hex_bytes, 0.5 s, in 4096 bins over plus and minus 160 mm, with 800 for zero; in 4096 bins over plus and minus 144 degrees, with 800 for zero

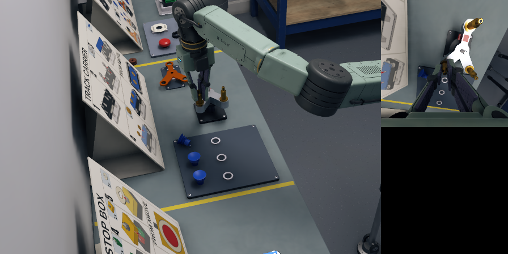R -46 822 1077, 0 100 0, 92 0 38, 11. Camera 923, -5 66 75, 100 8 0

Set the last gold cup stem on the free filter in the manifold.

80180082B800800800D1D
